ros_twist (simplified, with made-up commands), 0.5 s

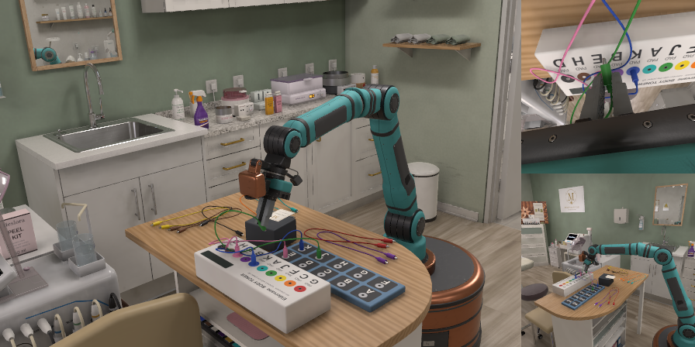R 940 78 155, 44 2 -90, -5 100 -1, 12. Base. Camera 1858 1048 740, -65 -69 -32, -71 70 -6

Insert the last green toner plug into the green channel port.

twist: {linear: {x: 0.035, y: 0.153, z: 0.002}, angular: {x: -0.02, y: -0.76, z: -0.21}}
gripper: {position: 0.000}
cmd_vel: {linear: {x: 0.000, y: 0.000}, angular: {z: 0.000}}
